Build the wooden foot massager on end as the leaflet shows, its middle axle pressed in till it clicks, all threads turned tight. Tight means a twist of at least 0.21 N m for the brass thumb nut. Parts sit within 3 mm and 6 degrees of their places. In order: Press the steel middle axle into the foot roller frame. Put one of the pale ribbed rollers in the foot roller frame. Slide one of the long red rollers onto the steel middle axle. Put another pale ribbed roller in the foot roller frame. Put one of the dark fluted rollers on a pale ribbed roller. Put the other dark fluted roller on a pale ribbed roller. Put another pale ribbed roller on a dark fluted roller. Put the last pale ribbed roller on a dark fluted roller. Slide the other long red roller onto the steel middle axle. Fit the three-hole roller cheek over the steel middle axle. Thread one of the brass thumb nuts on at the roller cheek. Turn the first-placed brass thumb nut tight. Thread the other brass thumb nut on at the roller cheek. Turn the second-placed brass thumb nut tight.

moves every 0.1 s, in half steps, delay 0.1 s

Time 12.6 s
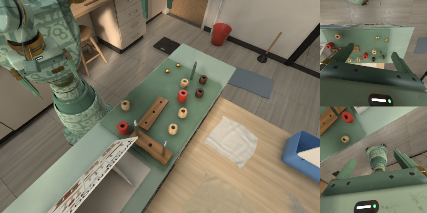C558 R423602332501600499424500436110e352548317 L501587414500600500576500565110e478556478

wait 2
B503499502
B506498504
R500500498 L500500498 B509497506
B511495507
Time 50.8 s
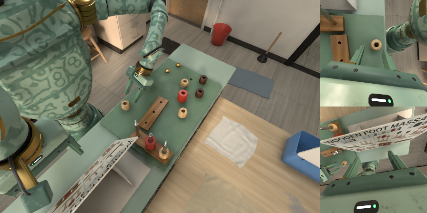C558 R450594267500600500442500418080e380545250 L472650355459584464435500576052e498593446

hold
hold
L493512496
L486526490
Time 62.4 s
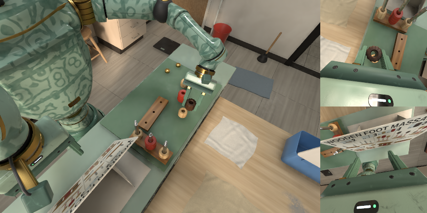C558 R450594267500600499442500418080e380545250 L532636334474584452412499547038e505587420

L450454418498510500500
L451454420498508500500
L454456425500508500500
L459462432500508500500
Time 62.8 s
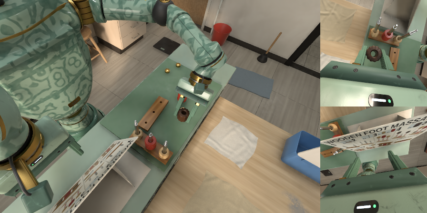C558 R450594267500600499442500418080e380545250 L522627316471584454415500553038e505583407

L471470450500506500500
L481482469
L491490486498502500500
hold
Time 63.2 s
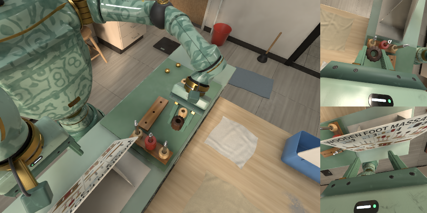C558 R450594267500600499442500418080e380545250 L517622307469584455417500556038e504580397

hold
hold
L492500492
L482500479
L468500461
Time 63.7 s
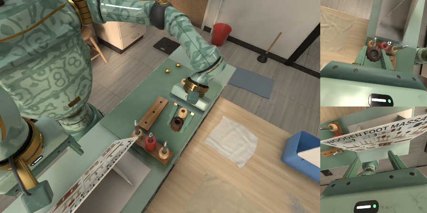C558 R450594267500600499442500418080e380545250 L516622305469584455418500557038e504580396

L461502449
L464512454
L475526469
L489544485
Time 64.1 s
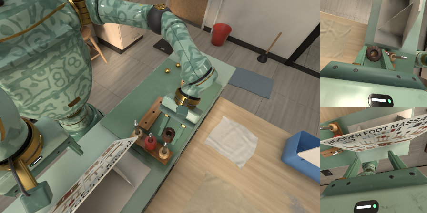C558 R450594267500600499442500418080e380545250 L510623297469584455418500557038e502580389

L497558497
L500570500
L500576500e499534498
L500578500
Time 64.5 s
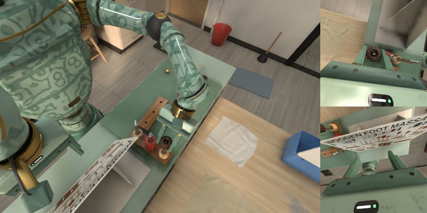C558 R450594267500600499442500418080e380545250 L508637295469584455418500557038e501587388

L498572501
L500554500
L500534500
L500514502
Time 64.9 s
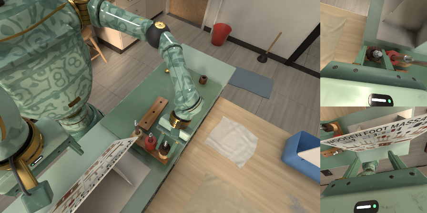C558 R450594267500600499442500418080e380545250 L508650295469584455418500557038e501594387

L498504501
hold
hold
L500498500500500500510
L500498500500500500508
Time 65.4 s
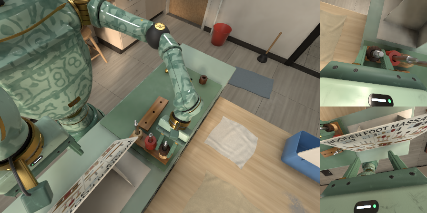C558 R450594267500600499442500418080e380545250 L508652295469584455418500557038e500595387

hold
hold
L501500502
L507496512
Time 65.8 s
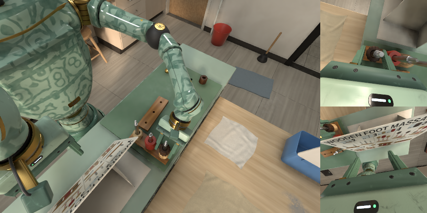C558 R450594267500600499442500418080e380545250 L508652295469584455418500557046e500595387

L516492527
L531482549500498500500
L543476568500496500507
L552474584500488500500
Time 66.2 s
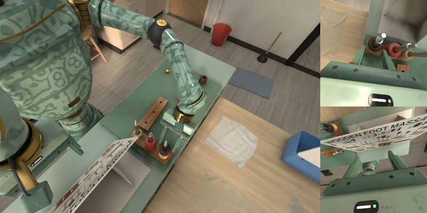C558 R450594267500600500442500418080e380545250 L513649302470584455417500556046e502594391

L551476595500480500500
L550480599502476500500
L548484600502476500500
L548486600500478502500
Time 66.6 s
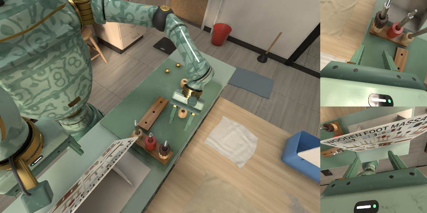C558 R450594267500600500442500418080e380545250 L524645322477584451410501543053e505591411

L550488600500478502500e494486585
L550492600502480500500
L550494599500480500500
L550498599500482500500
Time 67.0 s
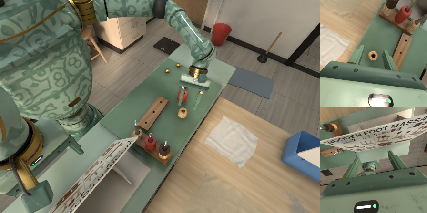C558 R450594267500600500442500418080e380546250 L534643343485584448404500529053e504589429

L550502600500484500500
L550506600502486500500
L550508600502488500500
L550510599500488500500
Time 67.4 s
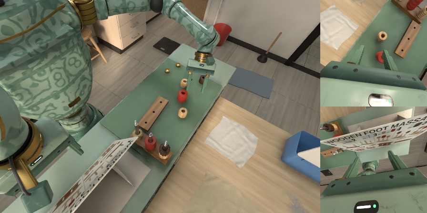C558 R450594267500600500442500418080e380546250 L544643364491584446402500517053e500589443

L548512598500490500500
L550516599500492500500
L548520598500492500500
L545520593500494500500
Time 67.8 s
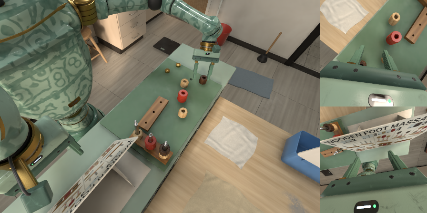C558 R450594267501600499442500418080e380546250 L555646385494584446401500511053e496590450

L541520584500496500500
L532516563e502500490
L519510540502498499500
L508502516502498499500
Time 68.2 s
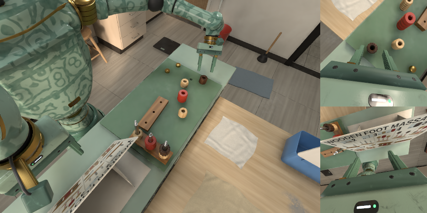C558 R450594267500600499442500418080e380545250 L562650400495583445400500508053e496591450

L501502506
hold
hold
L499512494
L497526485
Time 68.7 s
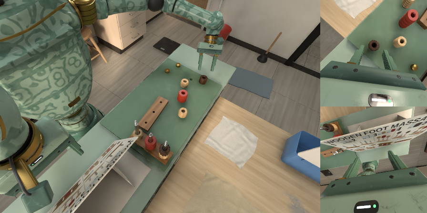C558 R450594267500600499442500418080e380545250 L563651402496584446400500507053e496591449

L496546474
L495558470
L496554474
L496538483
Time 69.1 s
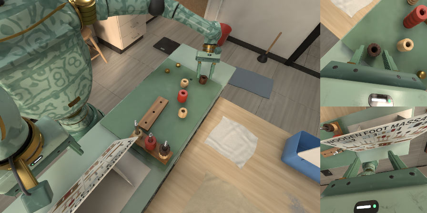C558 R450594267500600499442500418080e380545250 L562661396496584446400500508053e498595446

L498518491
hold
hold
hold
L498498500500500500460
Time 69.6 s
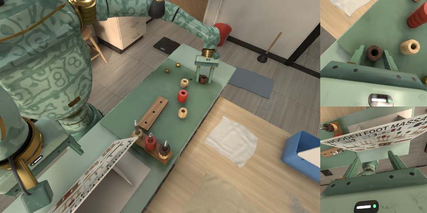C558 R450594267500600499442500418080e380545250 L562664395496584446400500508053e498597444

L498498500500500500460
L500498500500500500461
hold
L498492500
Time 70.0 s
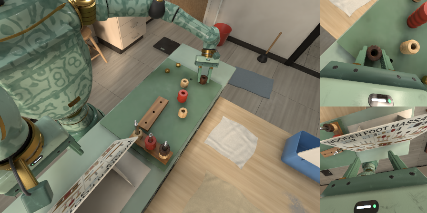C558 R450594267500600499442500418080e380545250 L562664395496584446400500508037e498597444

L498480500
L493466494
L483452486500504500500
L464450469500508500500
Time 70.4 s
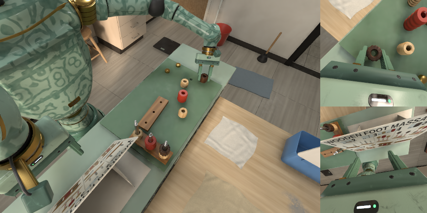C558 R450594267500600499442500418080e380545250 L561660394496584446400500508037e498595446

L444456450500512500500
L431462436500514502500
L426464433498516501500
L424462430498516501500
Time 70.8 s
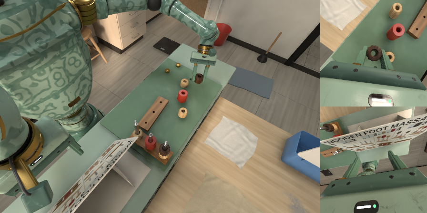C558 R450594267500600499442500418080e380545250 L550651383492584447401500516037e496591451

L424462432500516502500
L426462431500516500500e506482491
L426464431500516500500
L424464430500516502500
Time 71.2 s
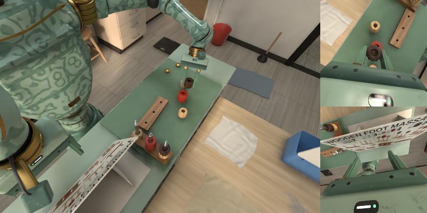C558 R450594267500600499442500418080e380545250 L535643368486584448404501527037e496589451

L426464433500516502500
L426462431500516500500
L426464433500516500500
L426464433500516500500
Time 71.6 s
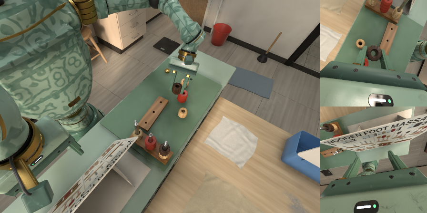C558 R450594267500600499442500418080e380545250 L520636353480584450407500537037e498586446

L426464433500516502500
L426462431500516502500
L426464431500516500500
L429464436498514500500
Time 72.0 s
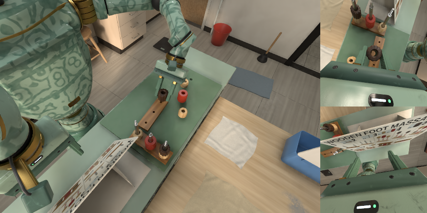C558 R450594267500600499442500418080e380545250 L504629339474584453412500548037e502584436

L432466440498514500500e512476441
L446472450500512500500
L463482466500508500500
L480488481
